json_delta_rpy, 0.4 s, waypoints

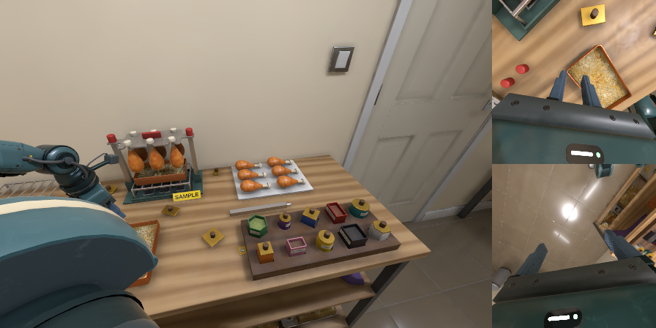R 330 -399 330, 0 0 -100, 0 100 0, 110. L 206 562 101, 24 -3 -97, -9 -100 1, 29. Base. Head 34 34. Camera 102 50 524, 68 47 -57, 56 -83 0

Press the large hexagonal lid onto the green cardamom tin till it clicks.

{"right": {"position": {"x": 0.1, "y": 0.2, "z": 0.2}}, "left": {"position": {"x": 24.3, "y": 110.5, "z": -2.9}, "rotation": {"roll": -0.1, "pitch": -2.8, "yaw": 25.7}}, "base": {"forward": 0.0, "left": -0.1, "turn_left": 0.0}}
